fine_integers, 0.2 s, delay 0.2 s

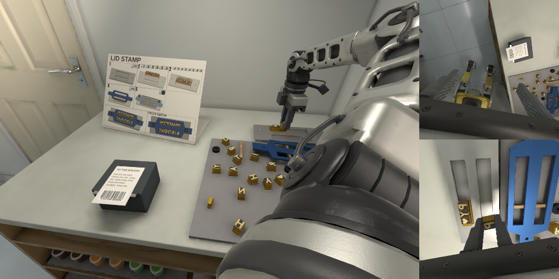R 206 -701 939, 0 1 -100, -61 79 0, 21. L 402 -42 1276, 0 0 -100, 0 -100 0, 110. Base. Head -55 35. Camera 91 -72 1278, 47 -67 -58, -82 -58 0
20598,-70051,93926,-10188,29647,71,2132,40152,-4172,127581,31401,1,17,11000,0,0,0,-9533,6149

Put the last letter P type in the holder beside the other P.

19618,-76779,92889,-7686,30475,-45,1234,40162,-4173,127571,31409,2,6,11000,6,3,2,-9530,6149
